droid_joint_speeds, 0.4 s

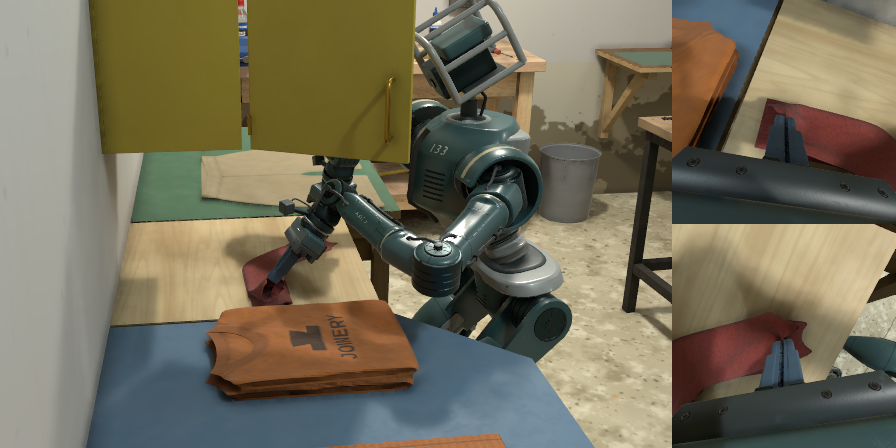R joints 112 23 -105 126 -84 92 -21, 339 -105 870, 17 -29 -94, -87 -50 0, 3. L joints 75 46 -74 122 46 -87 69, 508 155 875, 64 -1 -77, -4 -100 -1, 2. Torso joints 266. Base. Camera 850 1780 1622, -26 -90 -36, -96 27 1

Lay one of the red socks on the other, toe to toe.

[-0.13, -0.12, -0.11, 0.03, -0.16, -0.09, 0.17, 0.99, -0.17, 0.09, -0.07, 0.09, -0.18, 0.10, 0.06, 1.00, 0.000, 0.000, 0.000, 0.000]
